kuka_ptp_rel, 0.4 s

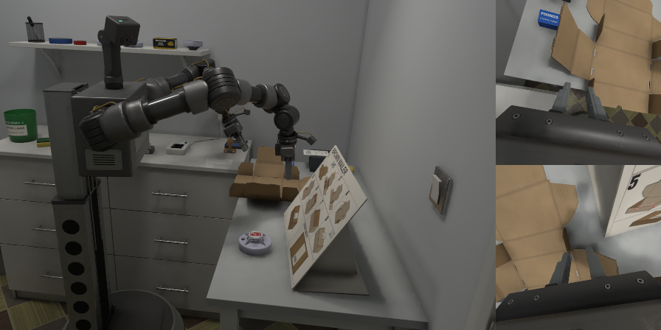R joints 114 4 -128 63 -62 32 -17, 673 -131 128, 12 4 -99, -19 -98 -6, 30. L joints 111 41 -108 127 -65 -20 -17, 537 219 114, 51 -15 -85, -20 -98 6, 30. Torso joints 723. Base. Camera 415 -1416 628, 8 94 -34, 100 -7 4

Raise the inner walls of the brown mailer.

R: PTP_REL {A1 -5.94, A2 -9.63, A3 -3.67, A4 -15.78, A5 -2.36, A6 3.00, A7 -4.97}
L: PTP_REL {A1 -2.12, A2 -16.40, A3 -11.61, A4 11.57, A5 -8.86, A6 -26.65, A7 30.98}
